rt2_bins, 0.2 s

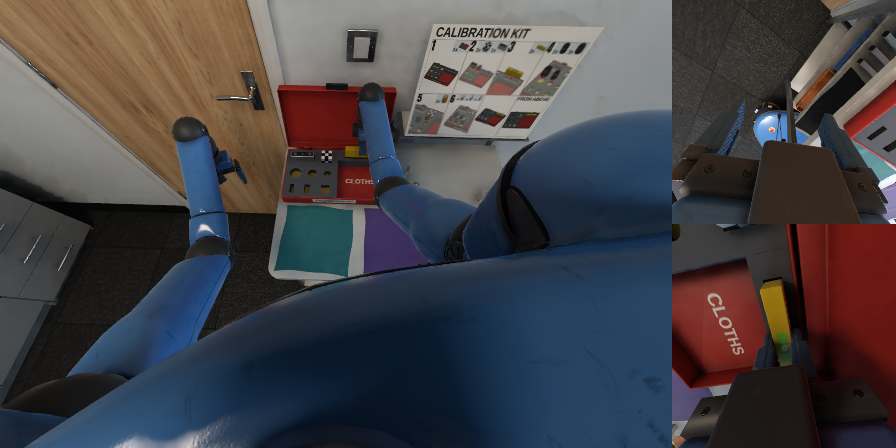R 624 -350 78, 0 0 -100, 91 -41 0, 19. L 632 148 116, 0 0 -100, 0 -100 0, 94. Base. Head -22 66. Camera 86 -22 775, 38 -15 -91, -37 -93 0

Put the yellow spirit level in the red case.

0 128 129 127 128 128 128 224 128 128 128 128 128 128 0 128 128 128 128 128
